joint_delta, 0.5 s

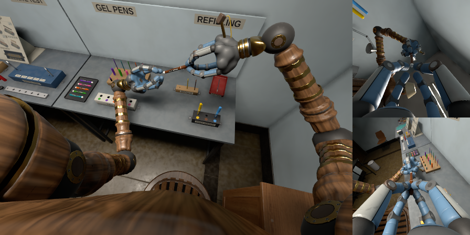R joints 45 57 -67 124 94 -68 133, 561 56 375, 0 87 -50, 42 -45 -79, 8, tips 0 -14 178, 14 0 178, 0 14 179, -14 0 178. L joints 22 9 2 96 125 -102 -154, 560 203 292, 0 -87 50, 100 0 -1, 22, tips 0 21 179, 21 0 179, 0 -21 179, -21 0 178. Torso joints 365. Camera 100 14 771, 47 11 -87, 22 -98 0

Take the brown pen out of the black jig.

R472499476492465525513492t500522485i468501477m500466475r533500475 L500500500500500500500501t500500500i500500500m500500500r500501500
